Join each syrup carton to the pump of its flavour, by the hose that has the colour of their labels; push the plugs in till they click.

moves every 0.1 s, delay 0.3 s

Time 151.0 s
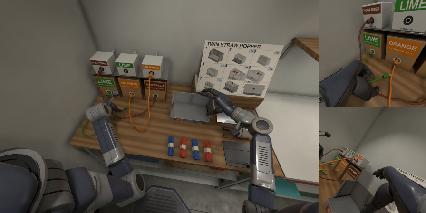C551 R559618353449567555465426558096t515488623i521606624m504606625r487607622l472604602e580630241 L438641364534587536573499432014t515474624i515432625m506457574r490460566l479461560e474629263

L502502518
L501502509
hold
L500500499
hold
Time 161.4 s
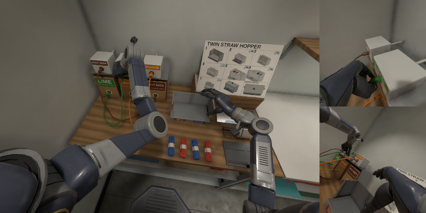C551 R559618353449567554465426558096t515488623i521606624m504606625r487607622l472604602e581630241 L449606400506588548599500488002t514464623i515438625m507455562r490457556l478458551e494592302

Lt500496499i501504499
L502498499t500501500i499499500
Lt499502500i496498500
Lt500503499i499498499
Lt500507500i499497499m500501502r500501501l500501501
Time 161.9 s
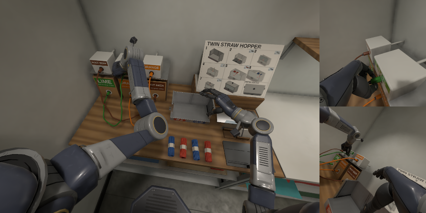C551 R559618352449567555465426558096t515488623i521606624m504606625r487607622l472604602e580630241 L449606400506588548599500487003t516465623i519438626m507455562r490457556l478458551e494593301

Lt500507501i499497499m500501506r500501502l500501504
Li499497500r500502506l500501503
Li500499500m500500506r500501504l501501506
Li500502501m499499504l501501504
Li500502500m499499503r500502503l501501504
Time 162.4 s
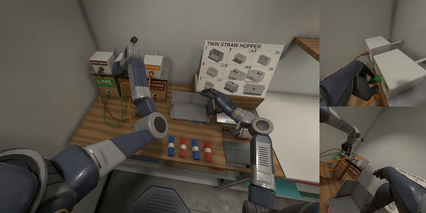C551 R559618352449567555465426558096t515488623i521606624m504606625r487607622l472604602e580630241 L450606400506588548599500487012t515471623i515432625m507456565r490458557l478459553e494592301

Lm500500502r500502503
Lm500500502r500501503
hold
Lm500500502r500499501
L498497497r500499501
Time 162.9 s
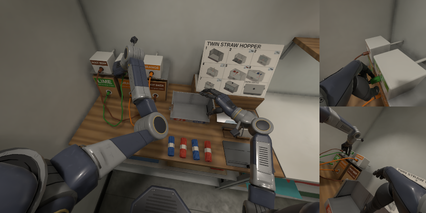C551 R559618352449567555465426558096t515488623i521606624m504606625r487607622l472604602e580630241 L450606400506588548599500487015t515473624i515432625m506455571r490461563l479461559e494592301

L498494495r500499501
L497488492m500501501e505494499
L496481488r500500501
L495477481
L494475475
L494475471
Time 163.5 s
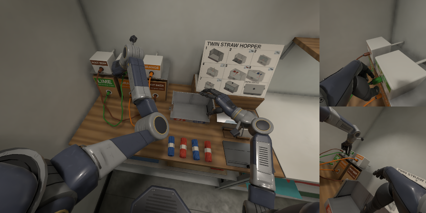C551 R559618352449567555465426558096t515488623i521606624m504606625r487607622l472604602e580630241 L449603398506588548599500487014t515473624i515432625m506456574r490460565l479461559e495591301

L494478467
L494482468
L495485473
L496489480e507497495
L497493487
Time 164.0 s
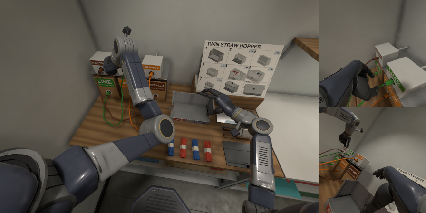C551 R559618352449566554465426558096t515488623i521606624m504606625r487607622l472604602e580630241 L447591385506587548599500487014t515473624i515432625m506457574r490460566l479461559e499590298

L498497494
L499499498
hold
hold
hold
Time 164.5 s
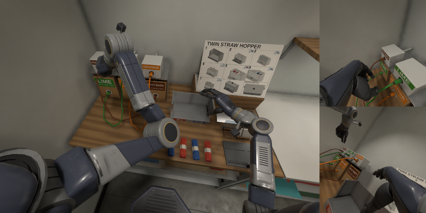C551 R559618353449566554465426558096t515488623i521606624m504606625r487607622l472604602e580630241 L445586376506587548599500487014t515473624i515432625m506457574r490460566l479461559e502590295

hold
hold
hold
hold
hold
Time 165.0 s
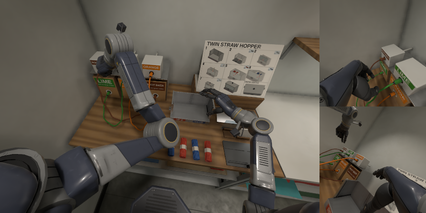C551 R559618352449567555465426558096t515488623i521606624m504606625r487607622l472604602e580630241 L445586376506588548599500487014t515473624i515432625m506457574r490460566l479461559e502590295

hold
hold
hold
hold
hold
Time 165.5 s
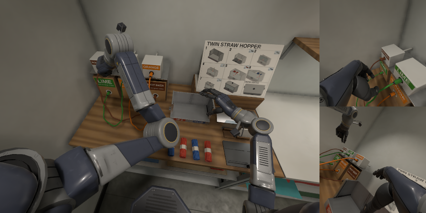C551 R559618352449566555465426558096t515488623i521606624m504606625r487607622l472604602e580630241 L445586376506588548599500487014t515473624i515432625m506457574r490460566l479461559e502590295

done
